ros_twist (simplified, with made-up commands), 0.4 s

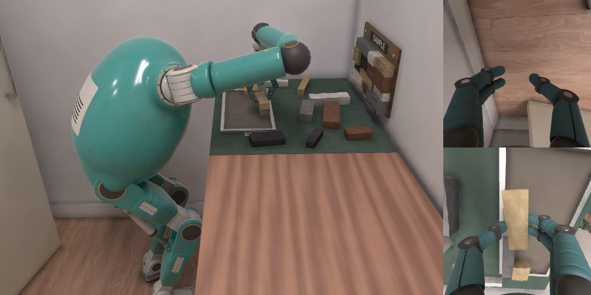R 423 -88 881, 0 -1 -100, -97 26 0, 30, tips 0 -24 145, 12 23 147, -12 23 146. L -118 397 248, -3 7 -100, -48 -88 -5, 40, tips 0 29 146, 12 -28 147, -12 -28 147. Base. Camera -247 -1398 1484, 31 82 -49, 93 -38 -3

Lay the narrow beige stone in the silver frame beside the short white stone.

right_twist: {linear: {x: 0.000, y: 0.000, z: 0.000}, angular: {x: 0.00, y: 0.00, z: 0.00}}
right_gripper: {position: 0.015}
right_thumb: {thumb_x: 0.000, thumb_y: 0.000, thumb_z: 0.000}
right_index: {index_x: 0.000, index_y: 0.000, index_z: 0.000}
right_middle: {middle_x: 0.000, middle_y: 0.000, middle_z: 0.000}
left_twist: {linear: {x: 0.000, y: 0.000, z: 0.000}, angular: {x: 0.00, y: 0.00, z: 0.00}}
left_gripper: {position: 0.040}
left_thumb: {thumb_x: 0.000, thumb_y: 0.000, thumb_z: 0.000}
left_index: {index_x: 0.000, index_y: 0.000, index_z: 0.000}
left_middle: {middle_x: 0.000, middle_y: 0.000, middle_z: 0.000}
cmd_vel: {linear: {x: -0.007, y: -0.013}, angular: {z: -0.381}}
